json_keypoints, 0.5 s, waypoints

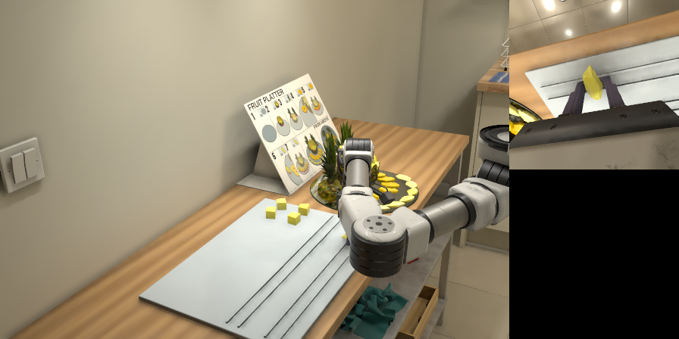R 563 6 24, 0 1 -100, -1 100 1, 36. Base. Camera 128 1129 718, 50 -78 -39, -85 -52 -4
{"arm": {"points": [562.7, 5.2, 144.2, 563.1, -22.2, 24.0, 562.7, 34.1, 24.3]}, "base": [0.0, 0.0, 0.000]}

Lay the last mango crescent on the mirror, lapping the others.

{"arm": {"points": [562.7, 5.2, 144.2, 563.1, -18.6, 24.0, 562.7, 30.7, 24.4]}, "base": [-0.1, 0.1, 0.000]}
